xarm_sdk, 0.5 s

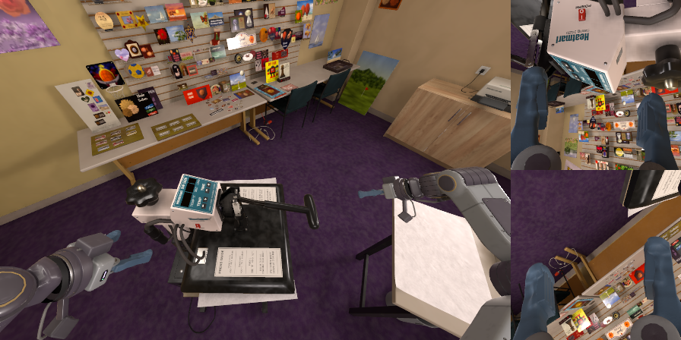R 403 -523 1265, 50 33 -80, 0 93 37, 72. L 421 185 1417, 49 -35 -80, 70 70 12, 72. Base. Head -20 50. Camera 232 -26 1791, 60 -22 -77, -34 -94 0
right.set_servo_cartesian([403.0, -523.5, 1265.0, 155.0, 27.7, 168.1])
right.set_gripper_position(850)
left.set_servo_cartesian([420.6, 184.8, 1416.9, 171.6, 35.9, 130.3])
left.set_gripper_position(850)
base.move(0.0, 0.0, 0.0)
head.move(-19.9, 50.0)

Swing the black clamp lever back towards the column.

right.set_servo_cartesian([404.0, -523.6, 1265.3, 155.1, 27.7, 168.1])
left.set_servo_cartesian([420.9, 184.8, 1417.2, 171.5, 36.0, 130.2])
base.move(55.4, 144.7, -9.3)
head.move(-19.9, 49.9)
